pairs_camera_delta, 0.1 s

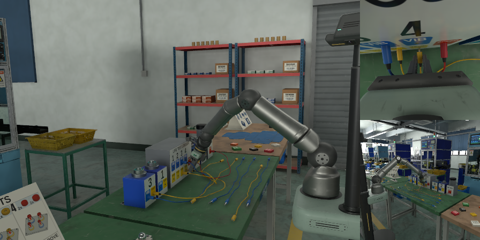R 63 271 1790, -36 88 31, 41 -15 90, 12. Base. Camera 587, -3 -99 -15

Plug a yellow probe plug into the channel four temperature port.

position x=-8 y=+0 z=+3 rotation rx=+0.1 ry=-0.1 rz=+0.3 grip=-12 | base forward=+0 left=+0 turn_left=+0.0
